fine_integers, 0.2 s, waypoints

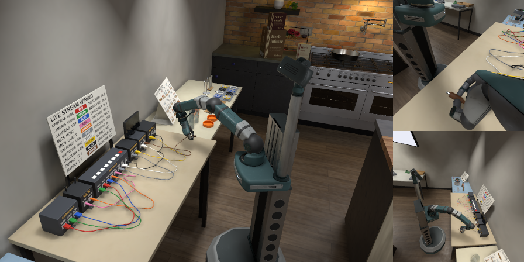R 357 -439 929, -54 -19 -82, 19 92 -34, 1, tips 18 35 106, 19 56 108, 7 45 62. Base. Camera 561 1505 2043, -10 -87 -48, -99 10 3
35711,-43945,92893,-3755,-25524,3775,101,1759,3472,10567,1858,5648,10770,654,4498,6242,0,0,0

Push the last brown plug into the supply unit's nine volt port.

36350,-44572,95100,-8190,-23256,4853,49,1954,4770,9917,2152,4395,10015,655,4499,6279,-11,0,-1
